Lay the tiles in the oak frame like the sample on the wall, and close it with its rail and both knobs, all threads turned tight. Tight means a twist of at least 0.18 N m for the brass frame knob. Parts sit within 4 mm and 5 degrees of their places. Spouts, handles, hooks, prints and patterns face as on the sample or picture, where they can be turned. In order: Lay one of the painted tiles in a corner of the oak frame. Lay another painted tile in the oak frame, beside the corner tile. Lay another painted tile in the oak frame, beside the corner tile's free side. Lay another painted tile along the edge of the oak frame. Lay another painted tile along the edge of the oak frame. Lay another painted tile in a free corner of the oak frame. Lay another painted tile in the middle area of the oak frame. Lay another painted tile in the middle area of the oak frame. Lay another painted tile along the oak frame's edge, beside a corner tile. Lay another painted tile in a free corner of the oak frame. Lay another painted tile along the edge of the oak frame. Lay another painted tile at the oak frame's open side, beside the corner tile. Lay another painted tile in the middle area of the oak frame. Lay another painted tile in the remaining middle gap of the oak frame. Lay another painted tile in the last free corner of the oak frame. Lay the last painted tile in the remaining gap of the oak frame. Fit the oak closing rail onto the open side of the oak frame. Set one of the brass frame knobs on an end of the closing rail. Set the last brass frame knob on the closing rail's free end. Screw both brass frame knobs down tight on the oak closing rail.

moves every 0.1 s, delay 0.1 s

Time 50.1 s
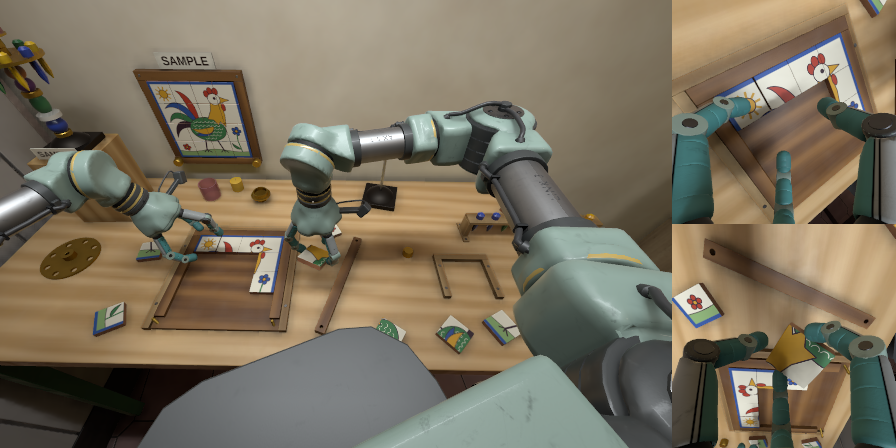C547 R489616341502600502444503417049t500473644i533513646m467514646e556554344 L425620347542589518589456510077t500546647i540477646m460477647e376562267 E479547

R449505500506541494500 L511494429493468504500
R447509500507541492500 L511498427492466504500
R445514499507541489500 L510503426491466503500
R445518499506539487500 L509507428491467503500
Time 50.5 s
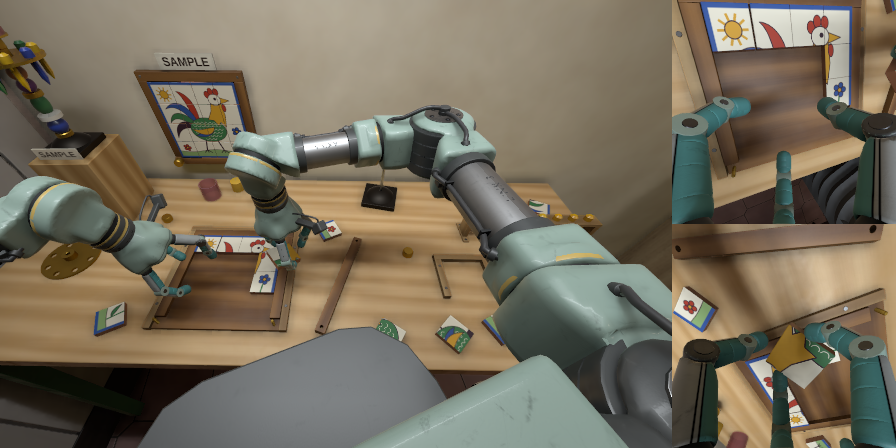C547 R472619341512599505413513452049t500473644i533513646m467514646e531556342 L427619324528593525581463545077t500546647i540477646m460477647e367560252 E479547

R448521500505536487500 L509512431491470502500
R455522501503530488500 L508516438492474501500
R466519501502523490500 L507518450494480500500
R476514501501516493500 L505515464496486500500
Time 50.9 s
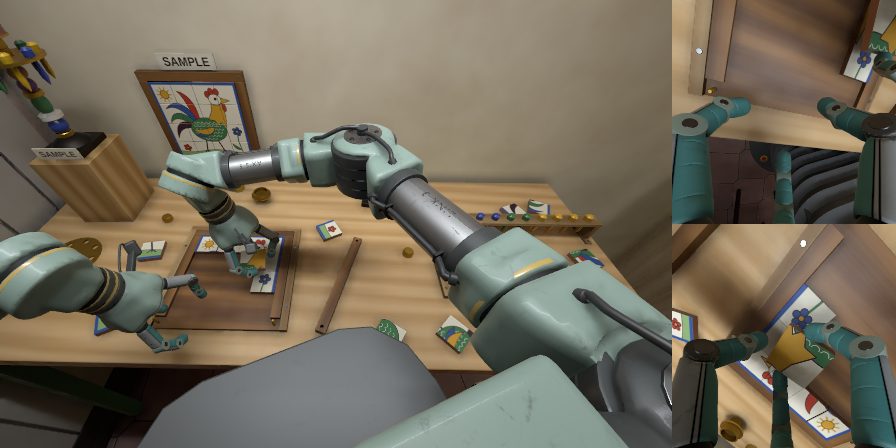C547 R455627341530595502405530492049t500473644i533513646m467514646e505560332 L430623301518595524561470573077t500546647i540477646m460477647e364563243 E479547

R488507500501509496500 L504509480
R496502500
hold
hold
